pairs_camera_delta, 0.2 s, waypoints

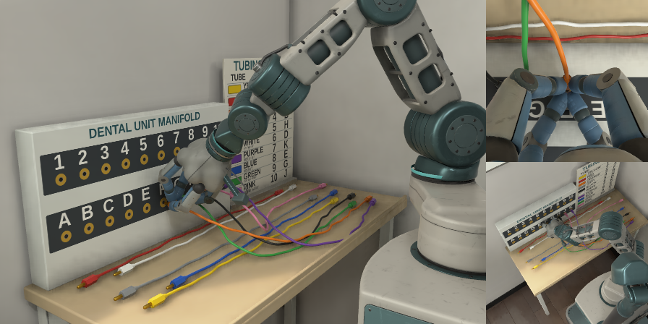R -134 73 978, -56 60 57, -83 -42 -38, 4, tips 0 -14 155, 16 0 157, 0 9 153, -8 0 153. Camera 1212, -1 -97 -23

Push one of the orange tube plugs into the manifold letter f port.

position x=-4 y=-1 z=+3 grip=-4 thumb thumb_x=+0 thumb_y=+19 thumb_z=-12 index index_x=-33 index_y=+0 index_z=-23 middle middle_x=+0 middle_y=-23 middle_z=-16 ring ring_x=+23 ring_y=+0 ring_z=-17
